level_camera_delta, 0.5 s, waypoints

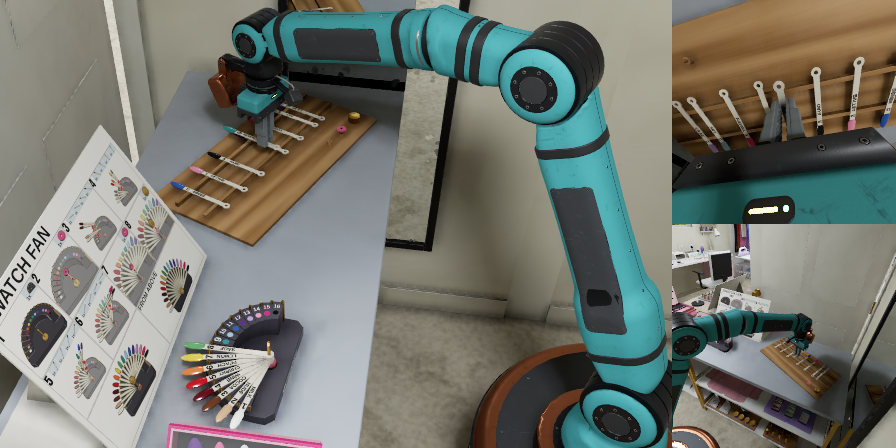R -113 905 1282, 0 100 0, -50 0 -86, 8. Camera 1729, 2 66 75, 100 -3 0

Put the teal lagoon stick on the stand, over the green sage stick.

R503465375500495500492
